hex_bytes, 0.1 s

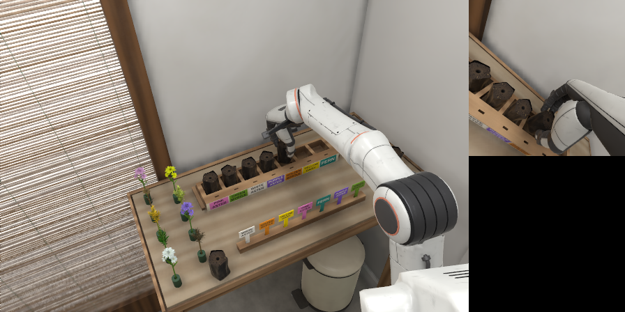R 101 813 897, 16 99 6, -39 1 92, 42, tips 22 33 177, 34 97 178, 9 96 178, -14 61 80, -31 59 72. Base. Camera 918, -5 68 73, 100 8 0

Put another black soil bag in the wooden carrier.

81480685E800800800CD2800800800800800800800800800800800800800800800800800800
